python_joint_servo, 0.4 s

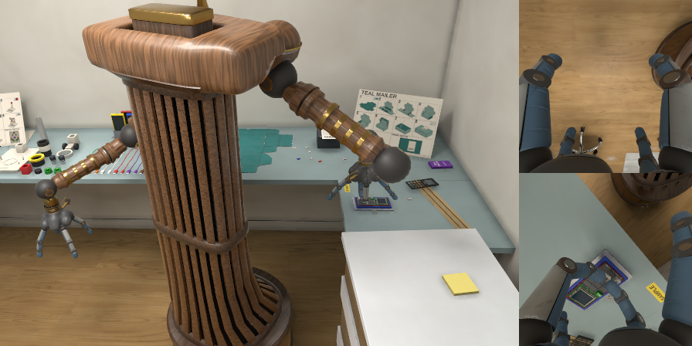R joints 98 67 -123 121 52 -77 4, 404 -451 817, 0 0 -100, 87 50 0, 7, tips 0 -13 163, 137 0 165, 0 14 163, -137 0 165. L joints 88 35 85 75 -35 -80 -1, -334 622 662, 0 0 -100, 96 -27 0, 195, tips 0 110 179, 110 0 179, 0 -110 179, -110 0 179. Torso joints 437. Base. Camera -1053 -930 1866, 70 48 -52, 54 -84 -4
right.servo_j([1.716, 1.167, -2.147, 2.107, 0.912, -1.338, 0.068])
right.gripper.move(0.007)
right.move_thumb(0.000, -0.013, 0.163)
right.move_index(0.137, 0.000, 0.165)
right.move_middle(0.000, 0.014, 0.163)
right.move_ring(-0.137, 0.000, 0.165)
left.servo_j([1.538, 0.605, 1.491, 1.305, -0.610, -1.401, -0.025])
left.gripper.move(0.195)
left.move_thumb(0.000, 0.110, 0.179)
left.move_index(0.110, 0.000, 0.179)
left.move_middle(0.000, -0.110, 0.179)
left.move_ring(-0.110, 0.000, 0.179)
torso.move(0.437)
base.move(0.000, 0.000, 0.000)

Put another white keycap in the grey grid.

right.servo_j([1.708, 1.205, -2.173, 2.082, 0.929, -1.279, 0.081])
right.gripper.move(0.000)
right.move_thumb(0.000, -0.011, 0.161)
right.move_middle(0.000, 0.011, 0.162)
left.servo_j([1.536, 0.605, 1.492, 1.309, -0.610, -1.404, -0.025])
torso.move(0.436)
